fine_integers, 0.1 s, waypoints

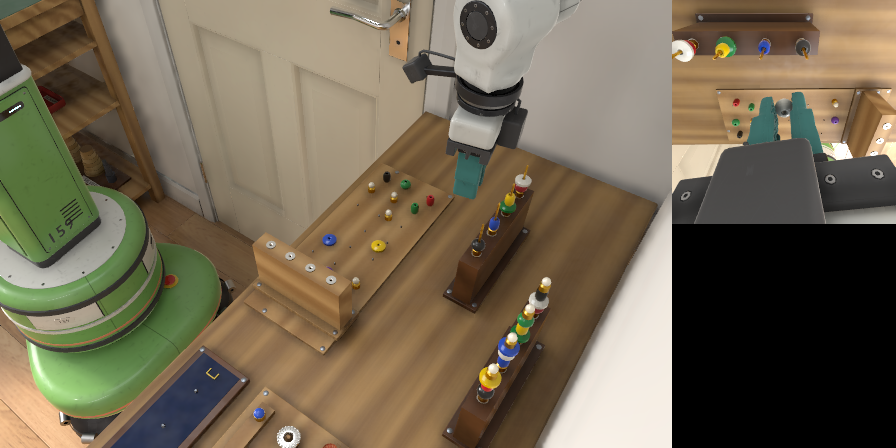R 860 137 181, 0 -1 -100, 12 -99 1, 16. Base. Camera 1015 -381 688, -38 55 -75, 84 54 -3
85970,13726,18097,31294,1901,-72,1638,0,0,0

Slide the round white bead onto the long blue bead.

87819,14595,18157,31434,383,43,48,-5,18,1
